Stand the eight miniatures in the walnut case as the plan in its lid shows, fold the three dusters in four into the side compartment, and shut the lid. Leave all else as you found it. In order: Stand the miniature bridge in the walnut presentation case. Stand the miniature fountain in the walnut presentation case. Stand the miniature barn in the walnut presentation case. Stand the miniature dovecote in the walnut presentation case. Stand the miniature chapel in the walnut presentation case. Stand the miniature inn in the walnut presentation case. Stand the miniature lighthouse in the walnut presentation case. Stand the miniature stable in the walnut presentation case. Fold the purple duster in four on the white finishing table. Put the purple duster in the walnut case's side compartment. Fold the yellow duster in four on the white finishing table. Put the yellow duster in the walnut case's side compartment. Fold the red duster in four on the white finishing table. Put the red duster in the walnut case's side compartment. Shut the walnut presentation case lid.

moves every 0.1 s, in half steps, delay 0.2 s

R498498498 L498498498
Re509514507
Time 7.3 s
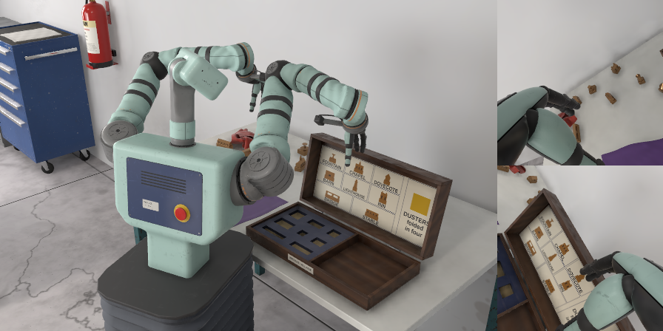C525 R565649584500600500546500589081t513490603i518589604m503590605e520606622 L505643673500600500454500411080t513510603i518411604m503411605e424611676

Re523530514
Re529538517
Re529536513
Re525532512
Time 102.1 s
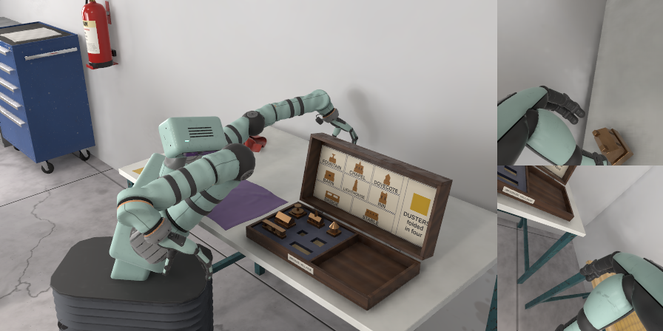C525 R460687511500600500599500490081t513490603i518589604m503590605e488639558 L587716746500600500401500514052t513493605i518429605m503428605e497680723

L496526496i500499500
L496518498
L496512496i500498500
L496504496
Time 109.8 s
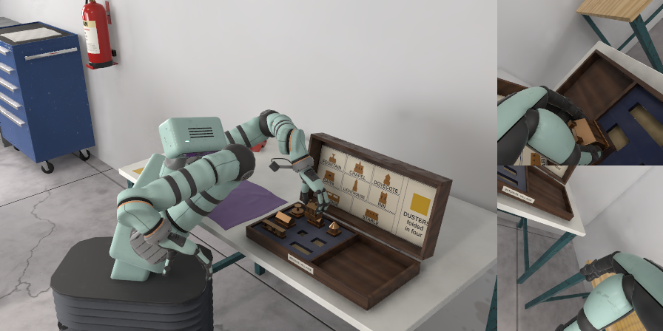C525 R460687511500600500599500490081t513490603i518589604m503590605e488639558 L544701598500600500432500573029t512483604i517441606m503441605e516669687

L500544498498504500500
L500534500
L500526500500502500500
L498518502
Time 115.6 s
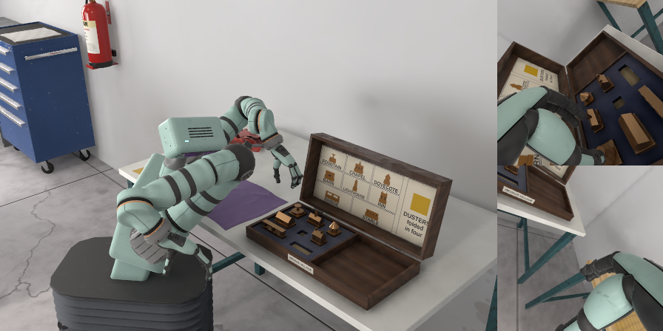C525 R460687511500600500599500490081t513490603i518589604m503590605e488639558 L522692637501600500420501559042t513488605i518434605m503433605e489663723

L478488588502492502500i500501500
L486490591502494500500i499500500m500501500
L494492592502494500500t500499500i500501500
L496492594502494502500i500500499
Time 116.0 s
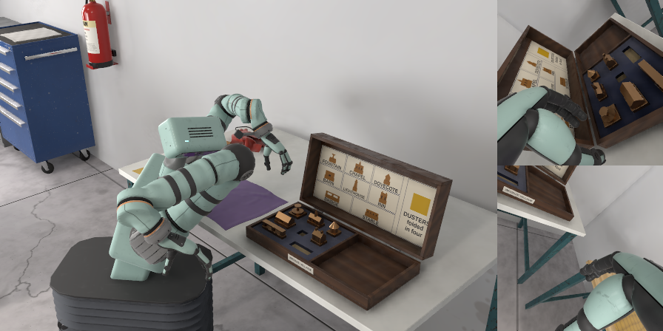C525 R460687511500600500599500490081t513490603i518589604m503590605e488639558 L517690656501600500416501554041t513488605i518434605m503433605e470667735

L498492592502494502500i500501500
L504494591502496500500
L516496588
L535502579502502500500m500501500e481514506
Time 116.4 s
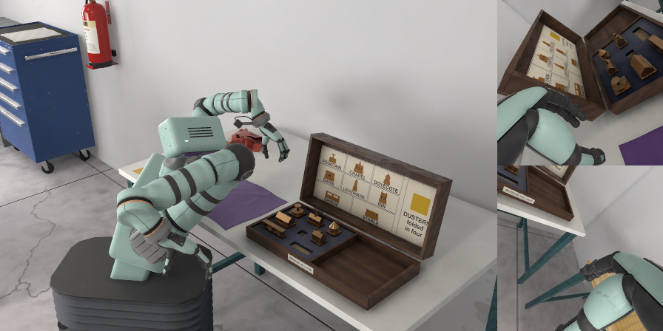C525 R460687511500600500599500490081t513490603i518589604m503590605e488639558 L517689677501600500414501551040t513487605i518435605m503434605e452672741

L552508569502506500500
L565512560502508500500
L569514554502508500500
L570512552502510498500
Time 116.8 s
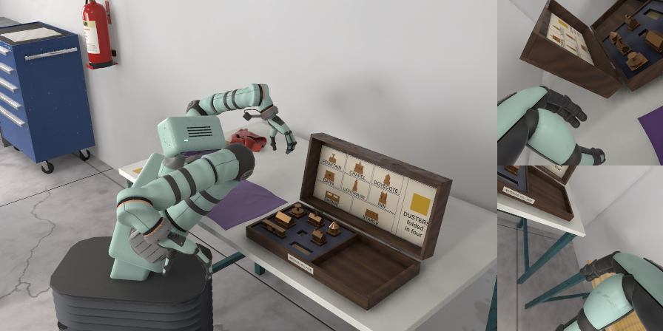C525 R460687511500600500599500490081t513490603i518589604m503590605e488639558 L528691693500600500416500555039t513487605i517435605m503435605e451673742

L572512553500510498500
L574514549500510498500
L574518543502512498500t500499500i500501500
L578524531502514498500m500501500
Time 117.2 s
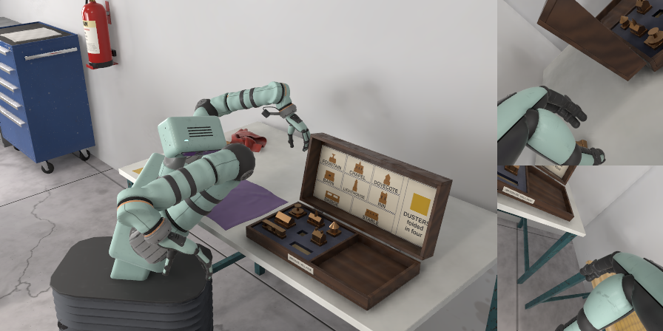C525 R460687511500600500599500490081t513490603i518589604m503590605e488639558 L544695705500600499421500561039t513487605i517435605m503435605e460672740

L579528517502514498500
L574530503502514498500
L565530494502514496500
L555526493500512496500i500499500
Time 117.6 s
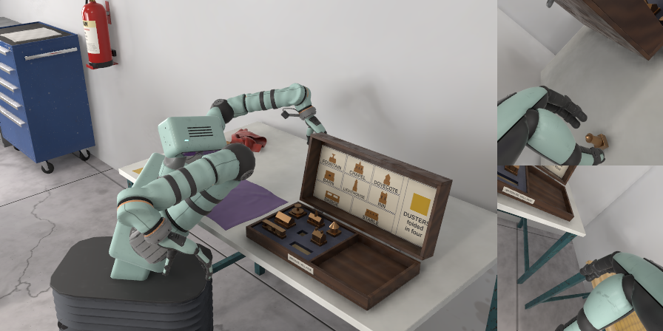C525 R460687511500600500599500490081t513490603i518589604m503590605e488639558 L561701710499600499428500570038t513486605i517436605m503435605e475672735

L545520494500510498500
L533514493502508498500
L521510494502506498500
L510502495
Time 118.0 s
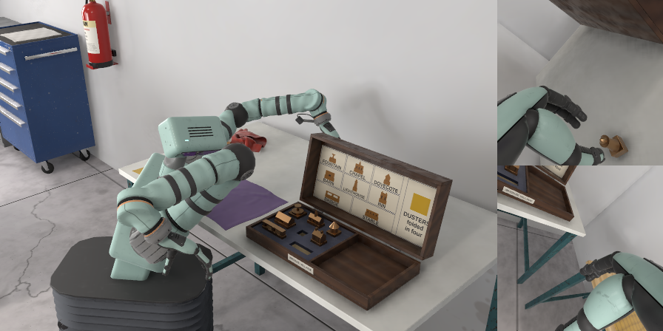C525 R460687511500600500599500490081t513490603i518589604m503590605e488639558 L571707709500600500434500575038t513486605i517435605m504436605e486674730

hold
hold
hold
hold
hold
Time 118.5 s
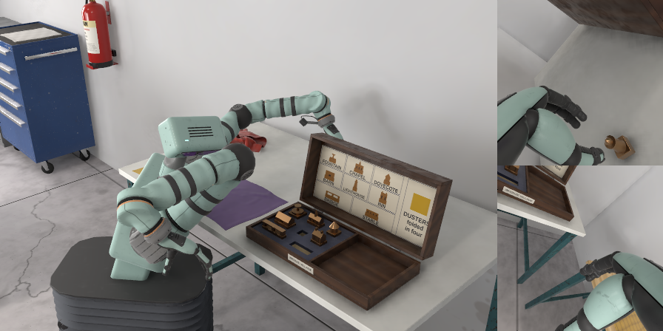C525 R460687511500600500599500490081t513490603i518589604m503590605e488639558 L573708709501600500435501576038t513486605i517435605m504436605e487674729

L498496496
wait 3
L496502496500504500500
L496510496500510500500
L496520498500516502500e513504489
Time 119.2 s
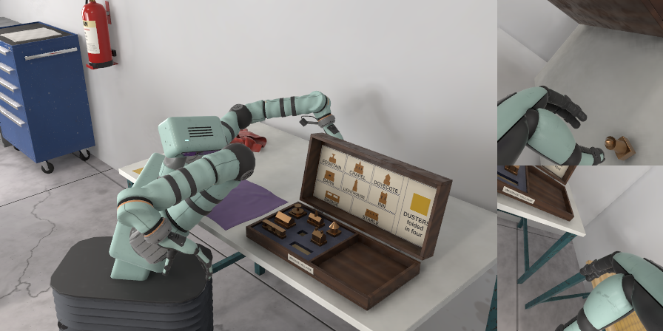C525 R460687511500600500599500490081t513490603i518589604m503590605e488639558 L573708709501600500435501576038t513486605i517435605m504436605e488674729

L494530495500518502500i500501500
L494536495500516500500
L496542498500510500500t500498500
L498542498500506500500t500499500
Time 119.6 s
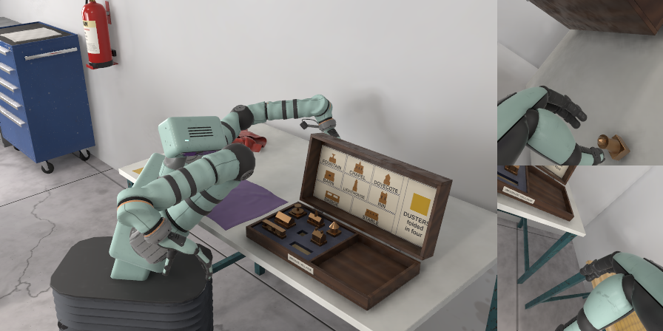C525 R460687511500600500599500490081t513490603i518589604m503590605e488639558 L573714708500600500445500583038t513486605i517435605m504436605e489676729

L496538498i500501500
L496530498
L496524498
L498518498
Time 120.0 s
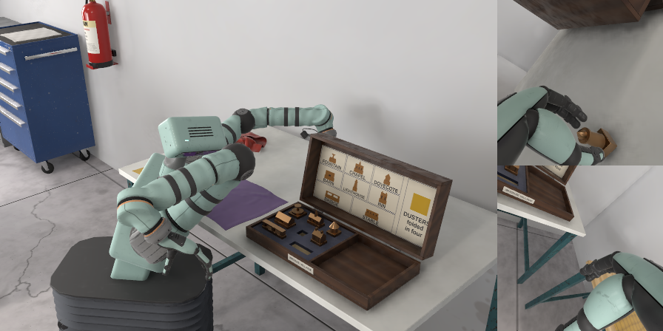C525 R460687511500600500599500490081t513490603i518589604m503590605e488639558 L572723708500600500448500585036t513485605i517436605m504436605e490679729

L498512500
L498504498
hold
hold
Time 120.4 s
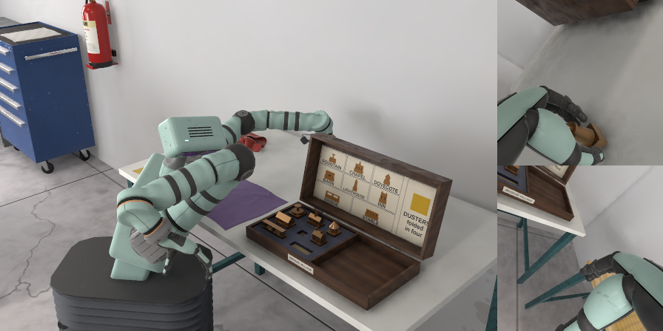C525 R460687511500600500599500490081t513490603i518589604m503590605e488639558 L573728708500600500448500585036t513485605i517437605m504436605e490680729

L496496500
Lt500497500i500503500m500502500
Lt500495500i500505500m500505500
Lt500495500i500505500
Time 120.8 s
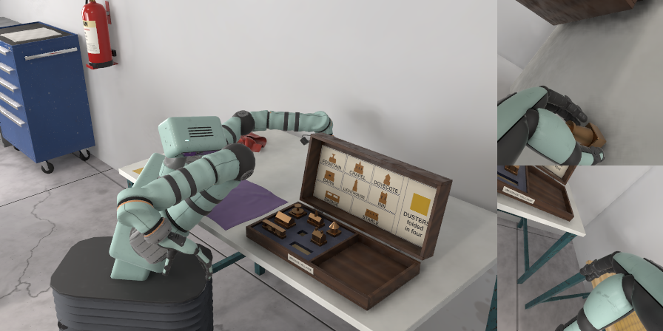C525 R460687511500600500599500490081t513490603i518589604m503590605e488639558 L572728708500600500448500585035t513485605i517437605m504436605e490680729

Lt500495500i500505500m500505500
Lt500495500i500505500m500505500
Lt500495500i500506500m500505500
Lt499500500i500504500m500505500
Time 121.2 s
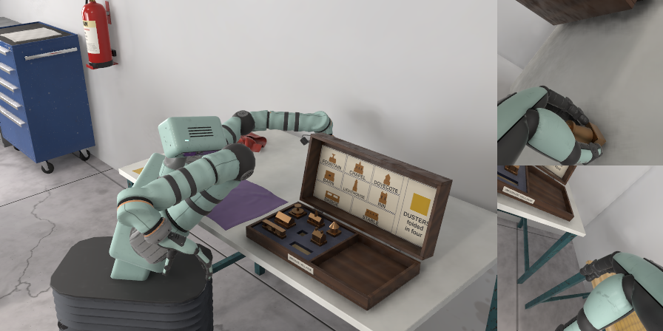C525 R460687511500600500599500490081t513490603i518589604m503590605e488639558 L572728708500600500448500585024t513480605i517443606m504442605e490680729

Li500500499m500502500
Lt500492498i500505498m500501499
Lt501484496i500508498m500502499
Lt502480494i500511497m500504498
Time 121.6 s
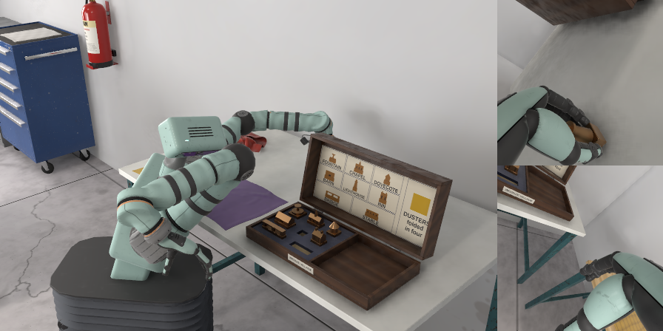C525 R460687511500600500599500490081t513490603i518589604m503590605e488639558 L573728708500600500448500585022t513480605i517445605m504445605e490680729

hold
Li499512496m500505498
hold
Lt502483495
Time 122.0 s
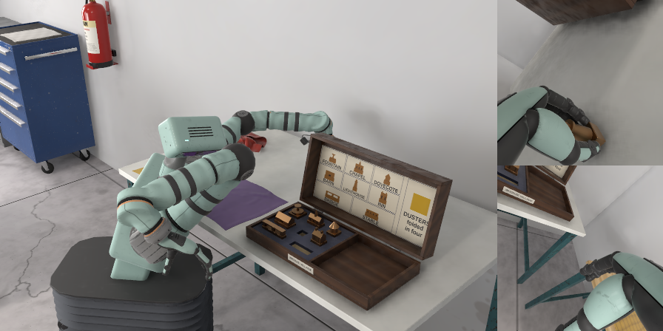C525 R460687511500600500599500490081t513490603i518589604m503590605e488639558 L572728708500600500448500585020t513477604i518445605m503444605e490680729

L498494498
L496486498
L496476498502498500500
L494462497
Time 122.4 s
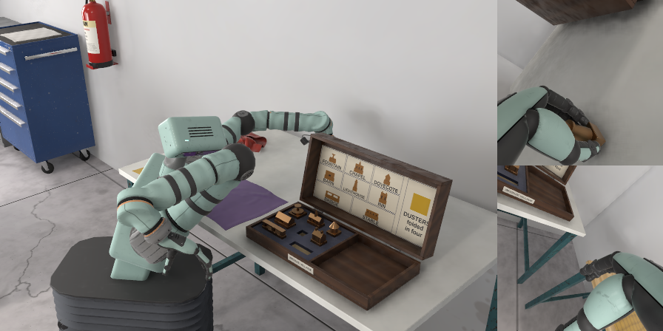C525 R460687511500600500599500490081t513490603i518589604m503590605e488639558 L572727708500600500448500585020t513477605i517445605m503444605e490680729

L492448497500498498500
L482438498500494498500
L472432498500488500500
L452434498500482500500
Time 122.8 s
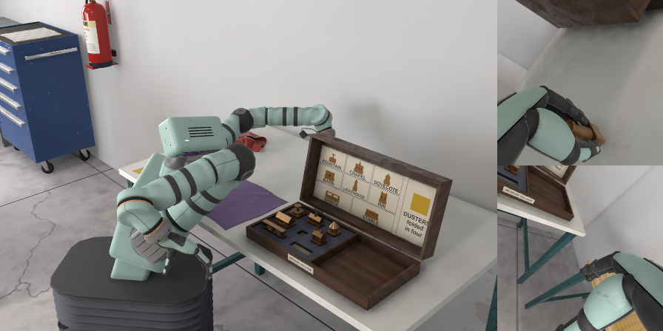C525 R460687511500600500599500490081t513490603i518589604m503590605e488639558 L571718708500600500445500584020t513477605i517445605m503444605e487677730

L436442496500476500500
L428446496500472500500
L428448496500472500500
L429452490498472502500
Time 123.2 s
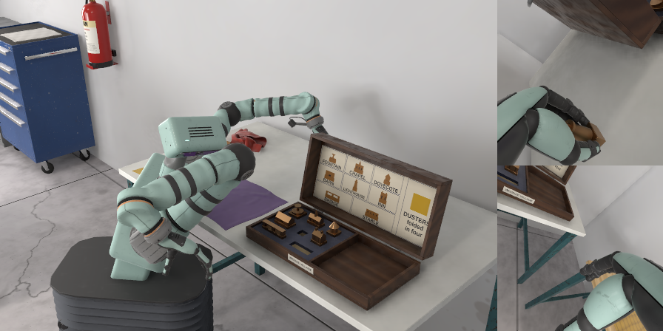C525 R460687511500600500599500490081t513490603i518589604m503590605e488639558 L559705708501600501432500573020t513477605i517445605m503444605e473673737

L427458481498472502500
L426462469500474502500
L430468458500474502500
L432472452500474502500
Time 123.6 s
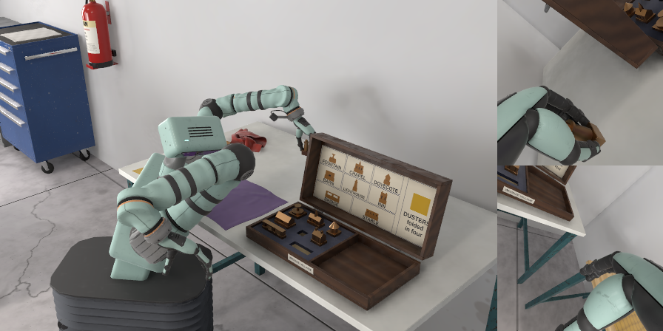C525 R460687511500600500599500490081t513490603i518589604m503590605e488639558 L543697704500600501418500557020t513477605i517445605m503444605e458672740

L432476448498476500500
L435478446498476500500
L435478446500476502500
L439478440500476502500
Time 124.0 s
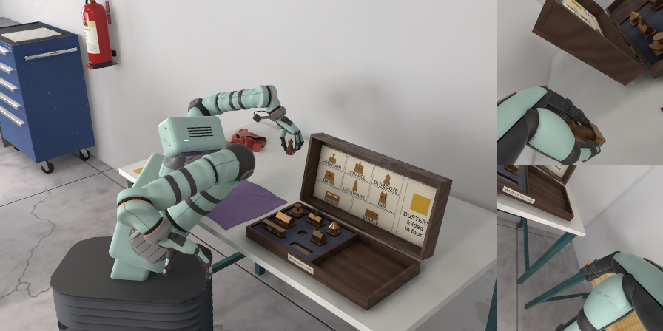C525 R460687511500600500599500490081t513490603i518589604m503590605e488639558 L529692693501600501408501540020t513477605i517445605m503444605e449672741

L446482433500476502500
L460488426498474502500
L477494420498474502500
L490498415500476502500
